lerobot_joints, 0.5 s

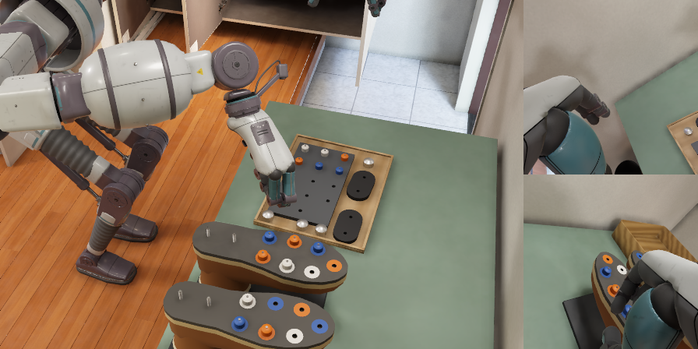R joints -5 109 49 110 67 -85 85, 721 -518 206, 2 0 -100, 65 -76 1, 9, tips 24 38 133, 26 79 135, 8 55 93. L joints 142 27 -75 100 72 -98 70, 760 -24 346, 0 0 -100, -100 0 0, 119, tips 22 14 152, 30 -130 154, 6 -130 154. Torso joints 271. Base. Camera 922 -1332 1052, -19 70 -69, 97 26 0
{"right_j1.pos": -5.4, "right_j2.pos": 108.6, "right_j3.pos": 48.8, "right_j4.pos": 109.9, "right_j5.pos": 67.2, "right_j6.pos": -85.3, "right_j7.pos": 84.5, "right_grip.pos": 8, "right_thumb_x.pos": 24.2, "right_thumb_y.pos": 37.5, "right_thumb_z.pos": 132.6, "right_index_x.pos": 26.2, "right_index_y.pos": 79.5, "right_index_z.pos": 135.1, "right_middle_x.pos": 8.3, "right_middle_y.pos": 54.6, "right_middle_z.pos": 92.7, "left_j1.pos": 141.6, "left_j2.pos": 26.9, "left_j3.pos": -75.4, "left_j4.pos": 100.5, "left_j5.pos": 71.5, "left_j6.pos": -97.5, "left_j7.pos": 69.8, "left_grip.pos": 100, "left_thumb_x.pos": 21.5, "left_thumb_y.pos": 13.6, "left_thumb_z.pos": 151.9, "left_index_x.pos": 29.9, "left_index_y.pos": -129.6, "left_index_z.pos": 153.6, "left_middle_x.pos": 5.8, "left_middle_y.pos": -130.2, "left_middle_z.pos": 154.5, "t1.pos": 271.1, "forward.pos": 0.0, "left.pos": 0.0, "turn_left.pos": 0.0}

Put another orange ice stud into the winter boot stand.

{"right_j1.pos": -11.6, "right_j2.pos": 117.6, "right_j3.pos": 50.5, "right_j4.pos": 117.2, "right_j5.pos": 68.6, "right_j6.pos": -86.3, "right_j7.pos": 101.0, "right_grip.pos": 8, "right_thumb_x.pos": 24.2, "right_thumb_y.pos": 37.5, "right_thumb_z.pos": 132.7, "right_index_x.pos": 25.7, "right_index_y.pos": 79.6, "right_index_z.pos": 135.0, "right_middle_x.pos": 8.3, "right_middle_y.pos": 54.7, "right_middle_z.pos": 92.9, "left_j1.pos": 141.6, "left_j2.pos": 26.9, "left_j3.pos": -75.4, "left_j4.pos": 100.4, "left_j5.pos": 71.5, "left_j6.pos": -97.5, "left_j7.pos": 69.8, "left_grip.pos": 100, "left_thumb_x.pos": 21.5, "left_thumb_y.pos": 13.6, "left_thumb_z.pos": 151.9, "left_index_x.pos": 29.9, "left_index_y.pos": -129.6, "left_index_z.pos": 153.6, "left_middle_x.pos": 5.8, "left_middle_y.pos": -130.2, "left_middle_z.pos": 154.5, "t1.pos": 270.6, "forward.pos": 0.1, "left.pos": -0.1, "turn_left.pos": 0.0}
